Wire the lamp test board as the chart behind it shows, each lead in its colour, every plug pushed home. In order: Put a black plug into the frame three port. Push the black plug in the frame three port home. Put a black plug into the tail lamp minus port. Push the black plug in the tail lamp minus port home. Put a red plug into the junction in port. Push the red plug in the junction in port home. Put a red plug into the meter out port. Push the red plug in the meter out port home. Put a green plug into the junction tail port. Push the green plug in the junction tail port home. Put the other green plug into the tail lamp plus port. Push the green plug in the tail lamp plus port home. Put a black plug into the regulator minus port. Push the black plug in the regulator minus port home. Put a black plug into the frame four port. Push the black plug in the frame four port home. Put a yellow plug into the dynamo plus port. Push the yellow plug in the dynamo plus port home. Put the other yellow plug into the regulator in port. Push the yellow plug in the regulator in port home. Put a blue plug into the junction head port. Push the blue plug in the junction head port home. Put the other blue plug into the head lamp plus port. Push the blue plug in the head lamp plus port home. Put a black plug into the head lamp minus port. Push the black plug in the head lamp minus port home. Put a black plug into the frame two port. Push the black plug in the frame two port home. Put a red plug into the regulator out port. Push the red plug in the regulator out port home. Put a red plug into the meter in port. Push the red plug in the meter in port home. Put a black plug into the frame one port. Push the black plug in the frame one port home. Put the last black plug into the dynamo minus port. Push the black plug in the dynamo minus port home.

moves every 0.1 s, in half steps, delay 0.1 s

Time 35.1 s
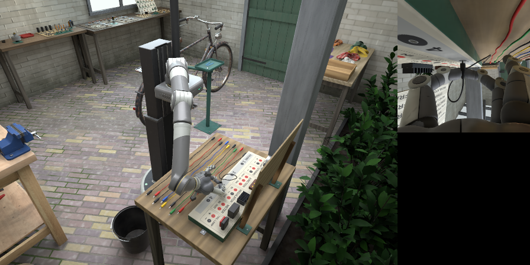C536 R527746475569553550445492583005t500484658i530595677m500512661r470595677e478655523

R501496503489500513500t500496500m500504500
R504492501481498525500t500495500i500502499m500506500r500502499
R506492502479498531500i500516491m500507500r500516491e551410519
R504496501477498531500i500519489r500519489
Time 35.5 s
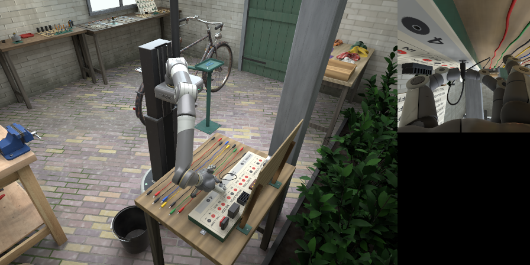C536 R527746475559568543446494584014t500479658i530598675m500517661r470598675e486641525

R500496500477498532500i500519488r500519488
R501494503477498532500i500515489m500501499r500515489
R505496504477498532500i500512491r500512491
R506498502479498531500
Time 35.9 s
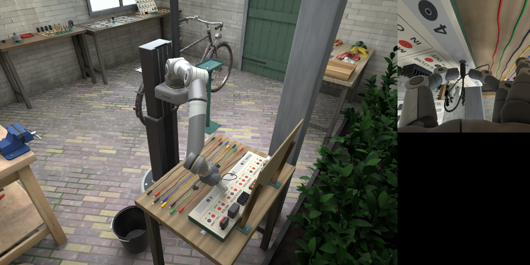C536 R527746475541586530446496584018t500478658i530620661m500520660r470620661e499626533

R504498501479498531500i500505496r500504496
R504498501477498532500r500501499
R505498504477498532500r500501499
R507498504479498533500
